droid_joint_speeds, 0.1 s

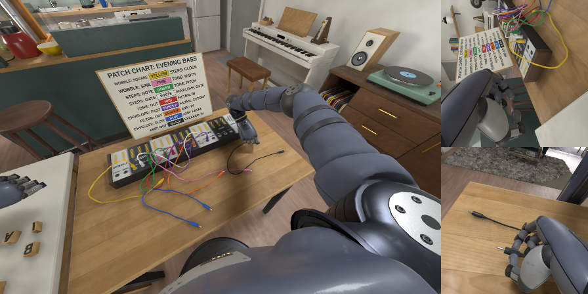R joints 85 28 -126 51 -69 102 34, 513 -378 39, -6 -40 -91, -99 13 0, 1, tips 18 35 106, 20 56 108, 7 45 63, -10 42 56, -22 42 51. L joints -39 80 32 105 -62 38 74, 506 440 175, 70 12 -70, -18 98 0, 10, tips 17 -29 107, 17 -65 107, 6 -43 74, -10 -40 66, -21 -40 59. Torso joints 660. Base. Camera 121 -28 606, 58 -24 -78, -38 -93 0

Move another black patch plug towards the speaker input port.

[0.46, 0.46, -0.05, 0.61, -0.23, 0.06, -0.33, 1.00, 0.008, 0.016, -0.014, 0.001, -0.009, 0.000, 0.000, 0.000, 0.000, 0.000, 0.000, 0.000, 0.000, 0.000, 0.000, 0.00, 0.00, -0.01, -0.01, 0.01, 0.00, -0.01, 0.89, 0.000, 0.000, 0.000, 0.000, 0.000, 0.000, 0.000, 0.000, 0.000, 0.000, 0.000, 0.000, 0.000, 0.000, 0.000, 0.000, 0.000, 0.000, 0.00]
